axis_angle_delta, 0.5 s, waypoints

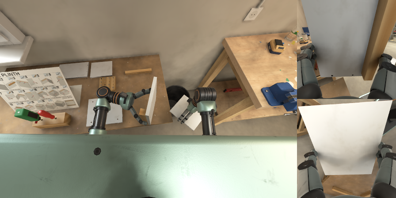R 365 -242 118, 3 0 -100, -74 67 -2, 126, tips 0 -81 142, 12 81 142, -12 81 143. L 329 -6 287, -27 -96 5, -96 26 -11, 126, tips 0 82 140, 12 -81 142, -12 -81 142. Base. Camera 113 0 830, 42 0 -91, 1 -100 0

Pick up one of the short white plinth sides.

right position: 0.0 0.0 0.1; thumb: 0.0 4.4 0.9; index: 0.0 -2.9 0.8; middle: 0.0 -3.0 0.9
left position: 0.0 0.0 0.1; rotation: -0.03 0.99 0.12 0.1; thumb: 0.0 -4.7 1.0; index: 0.0 4.3 0.9; middle: 0.0 4.2 0.9
base: 0.0 -0.1 -0.7
